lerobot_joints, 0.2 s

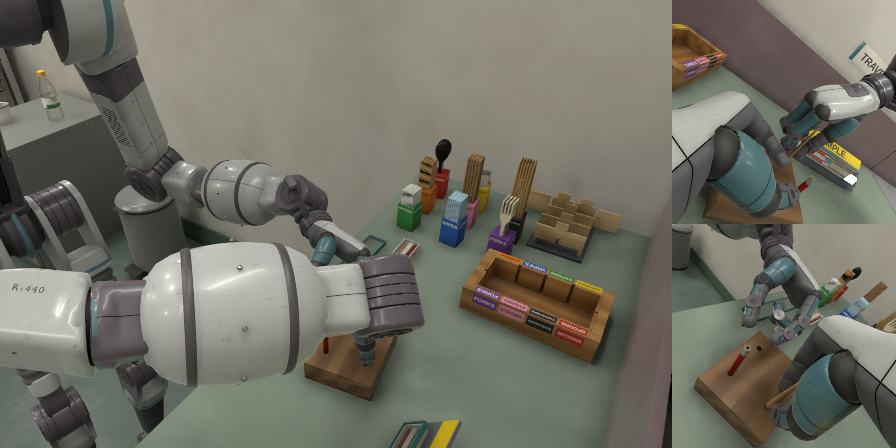R joints 84 0 -87 59 108 -68 -75, 651 264 87, 0 1 -100, -57 82 0, 5, tips 22 40 153, 24 76 154, 8 54 92. L joints -4 12 19 118 65 -42 29, 555 285 103, 47 -81 -34, -86 -50 0, 12, tips 21 -35 153, 23 -80 155, 9 -55 93. Torso joints 534. Camera 976 -158 706, -56 59 -58, 73 68 0
{"right_j1.pos": 84.5, "right_j2.pos": 0.2, "right_j3.pos": -87.4, "right_j4.pos": 58.7, "right_j5.pos": 107.6, "right_j6.pos": -68.4, "right_j7.pos": -75.1, "right_grip.pos": 4, "right_thumb_x.pos": 21.8, "right_thumb_y.pos": 39.7, "right_thumb_z.pos": 152.7, "right_index_x.pos": 23.7, "right_index_y.pos": 75.7, "right_index_z.pos": 154.2, "right_middle_x.pos": 8.3, "right_middle_y.pos": 54.4, "right_middle_z.pos": 91.8, "left_j1.pos": -3.9, "left_j2.pos": 12.2, "left_j3.pos": 18.5, "left_j4.pos": 117.9, "left_j5.pos": 65.3, "left_j6.pos": -42.5, "left_j7.pos": 29.0, "left_grip.pos": 10, "left_thumb_x.pos": 21.0, "left_thumb_y.pos": -35.4, "left_thumb_z.pos": 153.5, "left_index_x.pos": 23.1, "left_index_y.pos": -80.3, "left_index_z.pos": 154.8, "left_middle_x.pos": 8.9, "left_middle_y.pos": -54.8, "left_middle_z.pos": 92.6, "t1.pos": 533.8}

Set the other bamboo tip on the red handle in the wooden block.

{"right_j1.pos": 84.2, "right_j2.pos": 0.3, "right_j3.pos": -87.5, "right_j4.pos": 58.7, "right_j5.pos": 107.3, "right_j6.pos": -68.1, "right_j7.pos": -75.2, "right_grip.pos": 6, "right_thumb_x.pos": 21.7, "right_thumb_y.pos": 37.9, "right_thumb_z.pos": 153.7, "right_index_x.pos": 23.6, "right_index_y.pos": 78.7, "right_index_z.pos": 155.2, "right_middle_x.pos": 8.3, "right_middle_y.pos": 54.3, "right_middle_z.pos": 93.2, "left_j1.pos": -3.9, "left_j2.pos": 12.2, "left_j3.pos": 18.5, "left_j4.pos": 117.9, "left_j5.pos": 65.3, "left_j6.pos": -42.4, "left_j7.pos": 28.9, "left_grip.pos": 10, "left_thumb_x.pos": 21.1, "left_thumb_y.pos": -35.4, "left_thumb_z.pos": 153.5, "left_index_x.pos": 23.0, "left_index_y.pos": -80.2, "left_index_z.pos": 154.8, "left_middle_x.pos": 8.9, "left_middle_y.pos": -54.8, "left_middle_z.pos": 92.6, "t1.pos": 533.9}
